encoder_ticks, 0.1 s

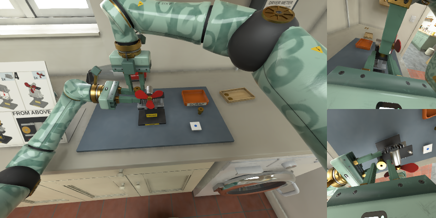R joints 115 -5 -96 59 -108 113 33, 518 59 1093, 0 -1 -100, -12 -99 1, 31. L joints 46 27 -27 90 -92 84 -85, 519 63 1054, -1 -99 -14, -100 1 1, 32. Torso joints 317. Base. Head -5 46. Camera 155 -6 1354, 69 -6 -72, -8 -100 0
3354,1990,950,2720,814,3331,2427,31,2574,2353,1746,3074,999,2999,1079,32,317,0,0,2048,1996,2571

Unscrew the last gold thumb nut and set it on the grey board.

3343,1990,969,2719,785,3346,2774,31,2574,2352,1746,3073,1001,3000,1077,0,317,0,0,2048,1996,2570
